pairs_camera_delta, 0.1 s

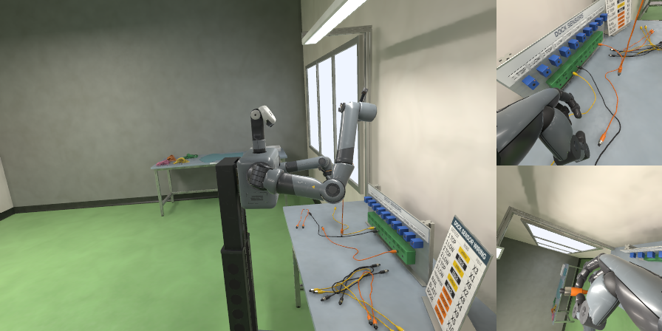R 444 -259 1470, -60 -25 76, 74 21 65, 0, tips 15 33 107, 25 55 109, 6 45 64, -14 43 56. L 497 197 1912, -34 93 11, -82 -36 45, 12, tips 17 -26 107, 26 -66 109, 6 -44 75, -13 -41 67. Base. Camera 849, -9 -97 -22

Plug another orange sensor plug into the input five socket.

R: position x=+0 y=-1 z=+3 rotation rx=-0.1 ry=+0.0 rz=+0.0 grip=-1 thumb thumb_x=+4 thumb_y=+8 thumb_z=-3 index index_x=+0 index_y=-7 index_z=-4 middle middle_x=+0 middle_y=+0 middle_z=+0 ring ring_x=+0 ring_y=-1 ring_z=+1 | L: position x=+0 y=+0 z=+2 rotation rx=-0.2 ry=+0.0 rz=-0.1 grip=+1 thumb thumb_x=+0 thumb_y=+1 thumb_z=+0 index index_x=+0 index_y=+0 index_z=+0 middle middle_x=+0 middle_y=+0 middle_z=+0 ring ring_x=+0 ring_y=+0 ring_z=-1 | base forward=+0 left=+0 turn_left=+5.1
